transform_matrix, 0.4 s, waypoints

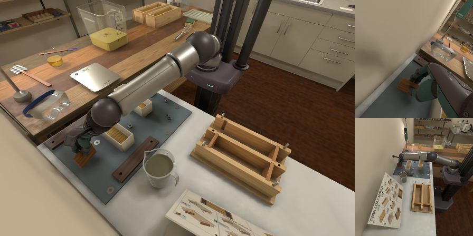R 784 -77 77, 23 5 -97, 21 -98 0, 7, tips 15 37 124, 24 59 125, 6 59 125, -10 40 60, -21 40 54. Base. Camera 848 344 625, -55 -35 -76, -59 81 5
matrix: 0.950 0.206 0.234 0.784 0.200 -0.979 0.051 -0.077 0.239 -0.001 -0.971 0.077; gripper: 0.007; thumb: 0.015 0.037 0.124; index: 0.024 0.059 0.125; middle: 0.006 0.059 0.125; ring: -0.010 0.040 0.060; little: -0.021 0.040 0.054
base: 0.000 0.000 0.000

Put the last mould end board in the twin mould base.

matrix: 0.950 0.207 0.234 0.784 0.201 -0.978 0.051 -0.077 0.239 -0.001 -0.971 0.084; gripper: 0.000; thumb: 0.017 0.051 0.119; index: 0.023 0.052 0.123; middle: 0.006 0.052 0.122; ring: -0.010 0.042 0.056; little: -0.022 0.042 0.051
